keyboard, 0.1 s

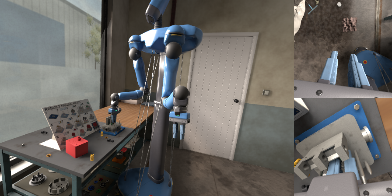R -272 445 1207, -2 100 0, 58 1 81, 11. L 186 300 668, 2 98 -18, -84 11 53, 24. Base. Camera 527, 1 17 99, 100 -8 0

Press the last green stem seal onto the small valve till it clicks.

R> x11
